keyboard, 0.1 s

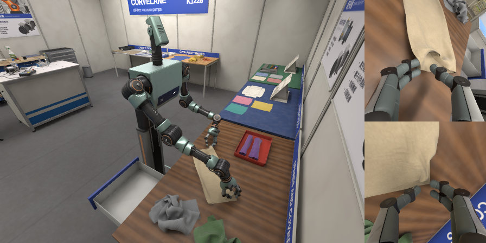R 280 877 554, 37 93 -7, 92 -35 16, 17, tips 0 -18 145, 12 17 146, -12 17 147. L 204 879 993, -33 62 -71, -87 -50 -2, 18, tips 0 18 146, 12 -17 147, -12 -17 147. Base. Camera 1716, -1 55 84, 100 2 0

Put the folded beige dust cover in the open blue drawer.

R> r3 s4 x1 L> r2 w5 x1
